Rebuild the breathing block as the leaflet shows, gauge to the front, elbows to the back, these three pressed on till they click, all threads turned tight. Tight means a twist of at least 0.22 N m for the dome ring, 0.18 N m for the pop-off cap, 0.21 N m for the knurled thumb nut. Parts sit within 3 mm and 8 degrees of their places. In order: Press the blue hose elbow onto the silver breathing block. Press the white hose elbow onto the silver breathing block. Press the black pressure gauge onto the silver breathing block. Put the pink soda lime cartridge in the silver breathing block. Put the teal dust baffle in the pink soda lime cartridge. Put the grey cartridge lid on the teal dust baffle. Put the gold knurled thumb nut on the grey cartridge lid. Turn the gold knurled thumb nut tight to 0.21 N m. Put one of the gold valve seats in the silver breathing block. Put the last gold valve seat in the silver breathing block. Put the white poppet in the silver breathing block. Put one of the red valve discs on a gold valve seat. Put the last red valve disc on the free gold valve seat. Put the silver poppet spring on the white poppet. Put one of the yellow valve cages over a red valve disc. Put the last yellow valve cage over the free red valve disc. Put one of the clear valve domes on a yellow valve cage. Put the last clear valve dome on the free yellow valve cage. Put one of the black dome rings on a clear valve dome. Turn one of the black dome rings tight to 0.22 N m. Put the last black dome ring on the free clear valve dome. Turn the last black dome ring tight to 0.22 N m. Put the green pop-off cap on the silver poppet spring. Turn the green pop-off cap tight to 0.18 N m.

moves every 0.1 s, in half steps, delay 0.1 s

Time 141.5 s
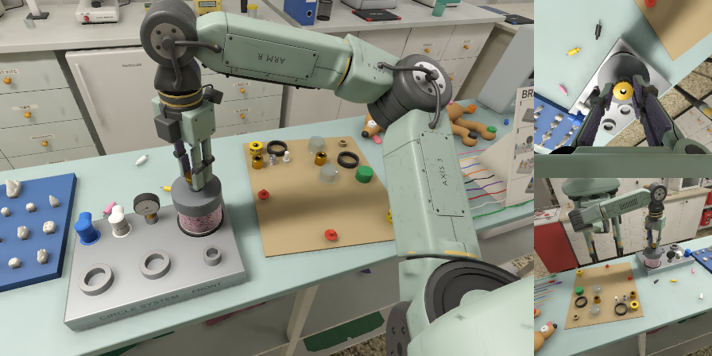C544 R466597350500600500579500438031e555556355

R502500499499554498500e497512506
R502500499500526500500
R502500499500508500500
hold
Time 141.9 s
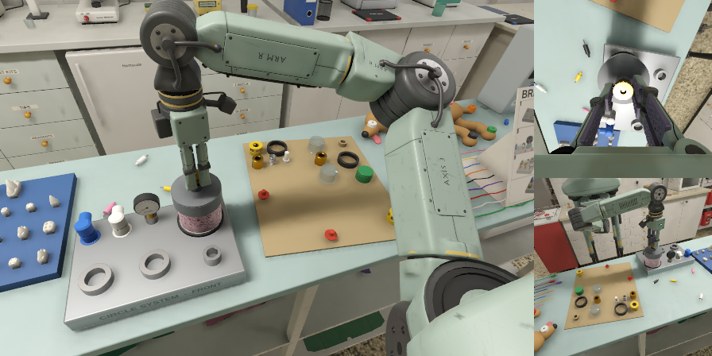C544 R467597350500600501546501411031e555555355

hold
R500500500500500500510
R500500500500500500509
hold
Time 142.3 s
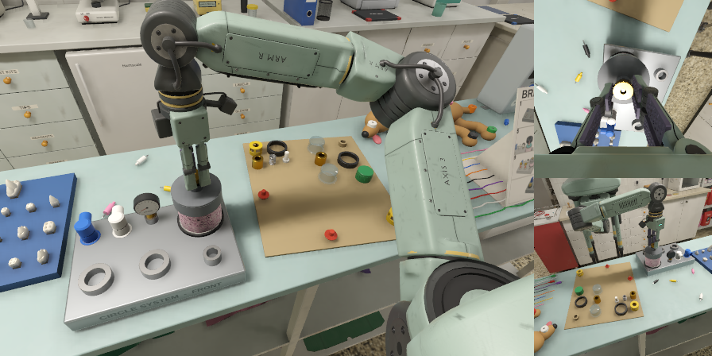C544 R467597350500600501545501411032e555555355

hold
R500502500500490500500
R500500500500470500500
R500500500500446500500
